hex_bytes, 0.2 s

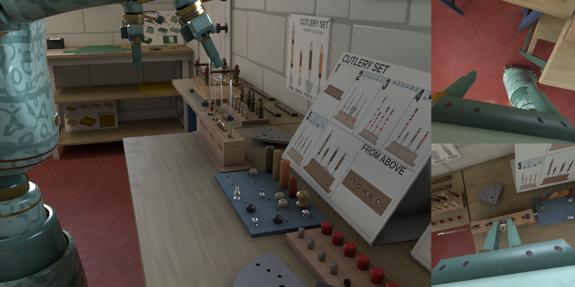R 1 160 1076, 44 89 11, 24 0 -97, 17. L -260 212 1430, 0 100 0, 24 0 -97, 110. Base. Camera 402, 0 33 94, 100 1 0

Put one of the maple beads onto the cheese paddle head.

822802832800800800FFA800800800800800800000800800800
